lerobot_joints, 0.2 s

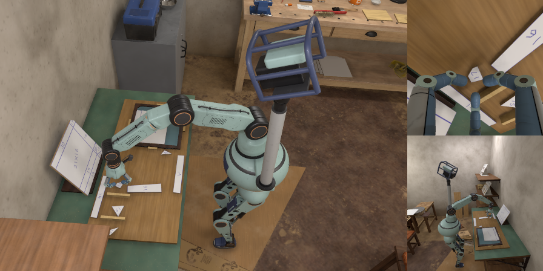R joints -17 56 64 -2 54 -90, 607 187 53, 0 0 -100, -31 95 0, 31, tips 0 -24 132, 21 12 132, -20 12 132. Torso joints 305. Base. Camera 246 1050 1443, -2 -65 -76, -100 -4 6
{"j1.pos": -16.8, "j2.pos": 56.3, "j3.pos": 64.4, "j4.pos": -2.1, "j5.pos": 53.8, "j6.pos": -90.4, "grip.pos": 22, "thumb_x.pos": 0.0, "thumb_y.pos": -23.8, "thumb_z.pos": 132.4, "index_x.pos": 20.6, "index_y.pos": 11.6, "index_z.pos": 132.2, "middle_x.pos": -20.1, "middle_y.pos": 12.2, "middle_z.pos": 132.3, "t1.pos": 305.2, "forward.pos": 0.0, "left.pos": 0.0, "turn_left.pos": 0.0}

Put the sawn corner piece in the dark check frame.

{"j1.pos": -16.7, "j2.pos": 58.2, "j3.pos": 64.1, "j4.pos": -2.1, "j5.pos": 52.1, "j6.pos": -90.0, "grip.pos": 22, "thumb_x.pos": 0.0, "thumb_y.pos": -23.8, "thumb_z.pos": 132.5, "index_x.pos": 20.9, "index_y.pos": 11.7, "index_z.pos": 132.4, "middle_x.pos": -20.3, "middle_y.pos": 12.4, "middle_z.pos": 132.5, "t1.pos": 305.2, "forward.pos": 0.0, "left.pos": 0.0, "turn_left.pos": 0.0}
